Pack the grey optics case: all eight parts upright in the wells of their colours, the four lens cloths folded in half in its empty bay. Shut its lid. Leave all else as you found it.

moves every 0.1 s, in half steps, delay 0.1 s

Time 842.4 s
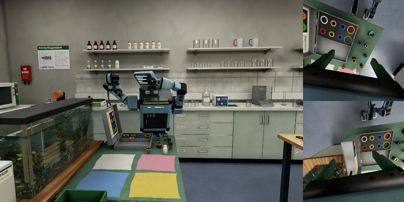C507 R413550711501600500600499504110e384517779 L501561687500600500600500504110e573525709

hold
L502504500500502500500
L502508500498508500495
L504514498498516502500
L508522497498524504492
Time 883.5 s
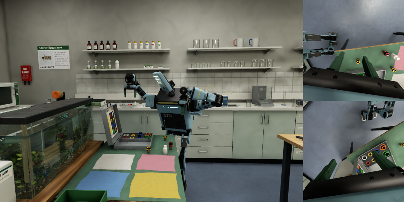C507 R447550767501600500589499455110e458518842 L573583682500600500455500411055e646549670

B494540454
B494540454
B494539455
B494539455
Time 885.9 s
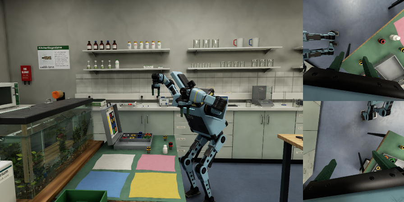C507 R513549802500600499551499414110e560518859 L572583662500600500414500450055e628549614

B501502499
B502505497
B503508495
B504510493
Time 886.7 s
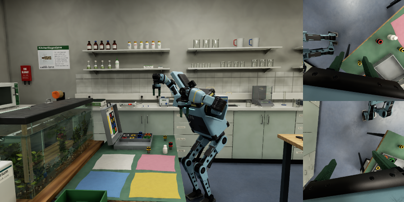C507 R516550799500600499547499412110e565518853 L570582657500600500412500453055e624549605

B509521486
B510523484
B510526482
B511528481
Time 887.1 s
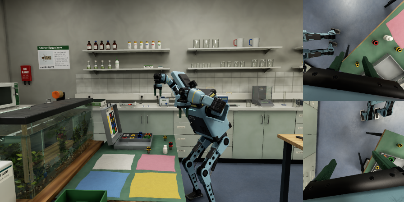C507 R519550793500600499543499410110e571518845 L567583649500600500410500457055e618549595

B512530480
B513531479
B514533478
B514534477
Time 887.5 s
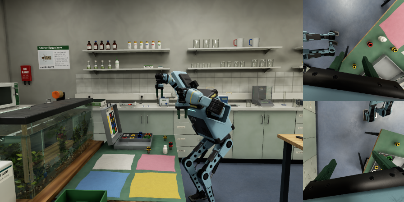C507 R524550786500600499538499407110e579518834 L562583639500600500407500463055e610549581

B515535476
B515536475
B515537475
B516538474
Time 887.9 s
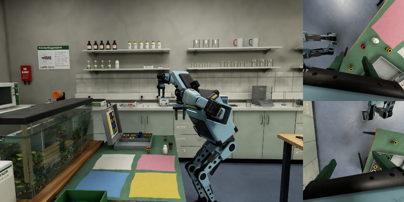C507 R528550777500600499531499405110e587518821 L556583628500600500405500470055e599549567

B516538474
B516539473
B516539473
L500500500 B517539473
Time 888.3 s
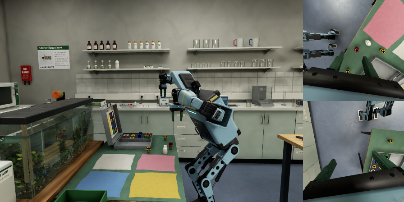C507 R533550767500600499523499403110e595518806 L548583616500600500403500478055e586549552

B517539474
B516539474
B516539474
B516538474
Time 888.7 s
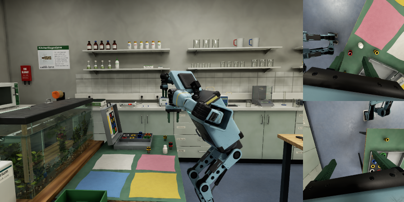C507 R536550757500600499515499401110e601518791 L539583605500600500401500486055e571549538

B515537475
B515536475
B515535476
B514534477
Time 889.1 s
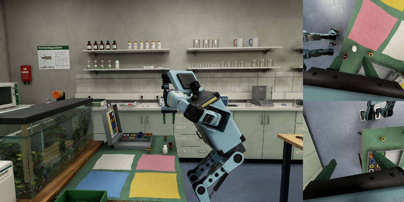C507 R539549747500600499507499400110e606518776 L530583595500600500400500493055e557549526

B513532478
B513530479
B512529480
B511528482
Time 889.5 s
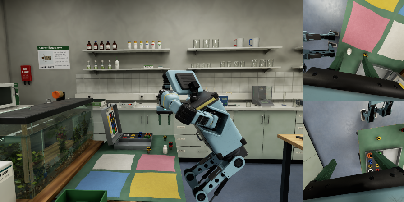C507 R540549738500600499500499400110e609518763 L521583588500600500400500500055e544549517

B510526483
B510524484
B509521485
B508519487
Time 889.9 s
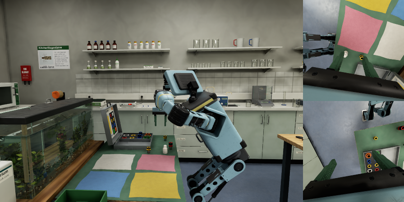C507 R541549731500600499495499400110e611518753 L514583582500600500400500505055e534549510

B507517489
B505514490
B504512492
B504510494
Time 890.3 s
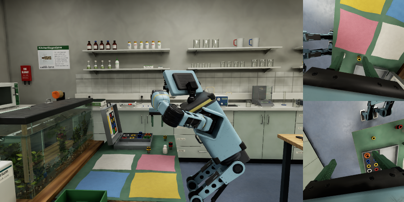C507 R541549727500600499492499400110e612518746 L509583578500600500400500508055e527549506

B503507495
B502504497
hold
hold
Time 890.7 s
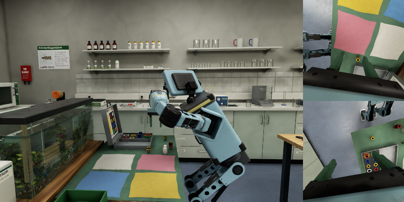C507 R541549725500600499491499400110e612518744 L507583577500600500400500510055e525549505

hold
hold
hold
hold
R500502498498502500500
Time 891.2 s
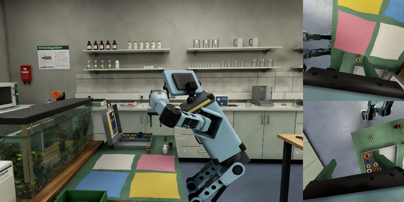C507 R541550725500600499491499400110e612518744 L508583577500600500400500510055e525549505

R498502494494504502500
R493504489490506505500
R491506485487510507500
R490506481483514507500e508510505
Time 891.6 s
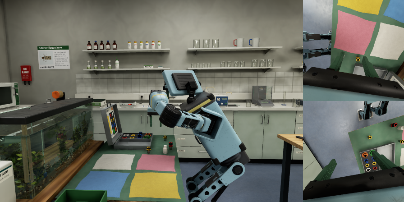C507 R540550723497600493486492401110e612520746 L508583577500600500400500510055e525549505

R488506475477516510500e510510505
R483504469473520510500e511514509
R481502463467524509500e509520513
R479498460463526509500e509524515
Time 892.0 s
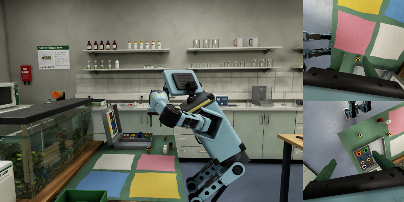C507 R536551716487596473472471408110e615523748 L508583577500600500400500510055e525549505

R478492458456528508500e511528517
R476484454450532506500e511530517
R474478452446536503500e512532519
R472470454442538499500e510534519
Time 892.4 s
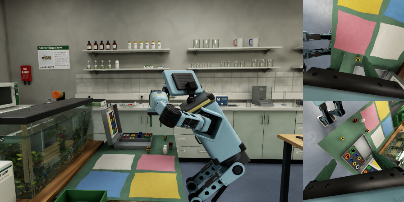C507 R531548706474580446454440434110e617529751 L508582577500600500400500510055e525549505

R470460456435538495500e508538519
R469450461429538492500e506540520
R467440467422538484500
R468436477420536479500
